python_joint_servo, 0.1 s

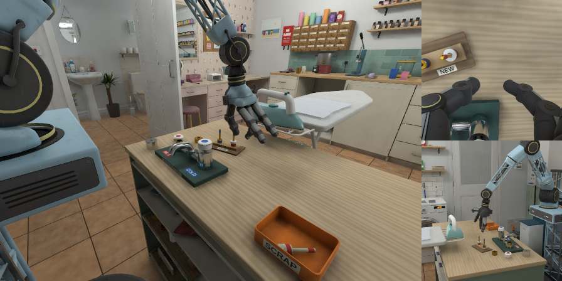R joints -31 35 -36 118 32 28 67, 658 -11 122, 12 -9 -99, -7 -99 8, 37, tips 0 -31 176, 30 125 157, 0 29 178, -30 125 157. Torso joints 476. Camera 129 -455 386, 59 70 -40, 76 -65 -1
arm.servo_j([-0.536, 0.617, -0.631, 2.068, 0.566, 0.495, 1.168])
arm.gripper.move(0.037)
arm.move_thumb(0.000, -0.031, 0.176)
arm.move_index(0.030, 0.125, 0.157)
arm.move_middle(0.000, 0.029, 0.178)
arm.move_ring(-0.030, 0.125, 0.157)
torso.move(0.476)

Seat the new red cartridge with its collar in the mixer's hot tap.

arm.servo_j([-0.646, 0.715, -0.724, 1.936, 0.575, 0.682, 1.457])
arm.gripper.move(0.038)
arm.move_thumb(0.000, -0.032, 0.176)
